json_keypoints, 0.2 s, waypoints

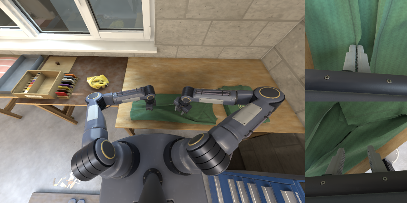R 358 -209 848, 0 0 -100, -72 -70 0, 42. L 417 0 793, 0 0 -100, 99 -12 0, 2. Base. Head -2 61. Camera 38 -4 1583, 48 -2 -88, -4 -100 0
{"right": {"points": [357.7, -209.3, 967.9, 379.8, -187.7, 847.9, 335.3, -231.0, 847.9]}, "left": {"points": [416.6, 0.6, 912.9, 427.7, -0.9, 792.9, 405.7, 1.7, 792.9]}, "base": [0.0, 0.0, 0.000], "head": [-0.042, 1.064]}

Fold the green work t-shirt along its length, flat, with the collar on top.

{"right": {"points": [374.8, -210.7, 971.1, 396.0, -188.2, 851.1, 353.1, -233.1, 851.2]}, "left": {"points": [416.7, 0.4, 914.0, 440.3, -2.7, 794.1, 393.4, 3.0, 794.0]}, "head": [-0.044, 1.063]}
